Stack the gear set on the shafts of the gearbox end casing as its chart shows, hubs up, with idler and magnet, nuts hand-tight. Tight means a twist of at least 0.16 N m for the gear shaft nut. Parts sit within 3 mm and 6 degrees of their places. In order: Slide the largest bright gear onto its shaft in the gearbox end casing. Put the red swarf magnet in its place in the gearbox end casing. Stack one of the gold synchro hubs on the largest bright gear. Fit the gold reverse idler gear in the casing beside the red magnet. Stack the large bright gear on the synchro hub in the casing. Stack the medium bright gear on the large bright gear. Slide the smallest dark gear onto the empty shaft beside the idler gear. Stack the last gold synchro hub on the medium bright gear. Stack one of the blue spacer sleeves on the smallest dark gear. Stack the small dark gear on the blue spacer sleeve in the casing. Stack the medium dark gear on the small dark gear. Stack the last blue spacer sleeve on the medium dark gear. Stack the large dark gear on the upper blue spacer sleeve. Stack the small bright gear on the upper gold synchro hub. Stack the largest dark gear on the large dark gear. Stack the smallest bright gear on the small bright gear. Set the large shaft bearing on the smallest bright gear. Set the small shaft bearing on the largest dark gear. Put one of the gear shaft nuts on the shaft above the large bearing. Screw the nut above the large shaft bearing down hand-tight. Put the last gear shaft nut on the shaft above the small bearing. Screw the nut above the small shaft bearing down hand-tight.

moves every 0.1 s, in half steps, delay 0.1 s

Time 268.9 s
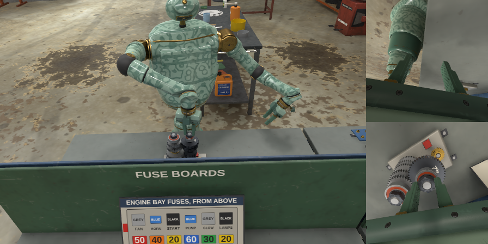C536 R495698491500600500592500462029e433614511 L609735562443582506490500401057e605686622

R500502500500604500500
R499502502500598500500
R499502502500560500500
R499502502500518500500
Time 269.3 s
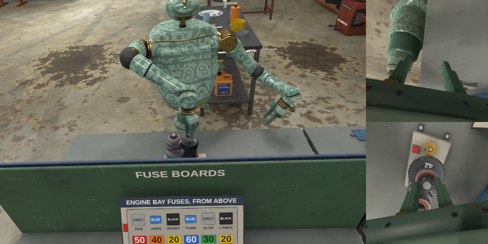C536 R495698491500600500541500409029e437607513 L609735562443582506490500401057e605686622

hold
R499502502500500500500
hold
R499502502500498500516
